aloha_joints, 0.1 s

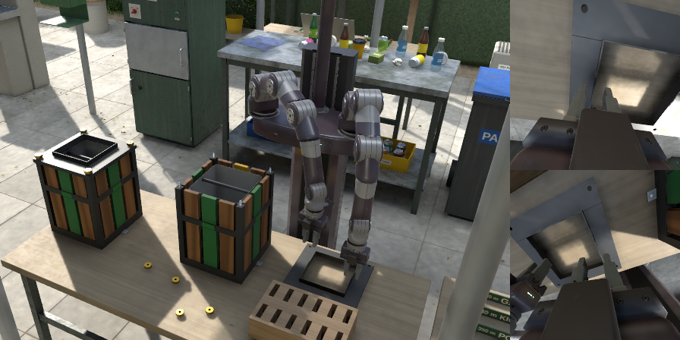R joints -50 66 30 61 0 23 62, 342 145 150, -1 -1 -100, -21 -98 1, 32. L joints 24 63 58 56 -2 3 -23, 345 316 63, 0 0 -100, -2 -100 0, 32. Torso joints 772. Base. Camera 1749 567 1323, -78 -36 -51, -43 90 2
[0.418, 1.101, 1.010, 0.977, -0.030, 0.047, -0.409, 0.34, -0.870, 1.153, 0.519, 1.068, 0.002, 0.409, 1.078, 0.34, 0.772, 0.000, 0.000, 0.000]

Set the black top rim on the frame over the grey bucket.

[0.417, 1.101, 1.009, 0.977, -0.031, 0.048, -0.408, 0.34, -0.866, 1.313, 0.488, 0.952, 0.004, 0.390, 0.968, 0.34, 0.772, 0.000, 0.000, 0.000]
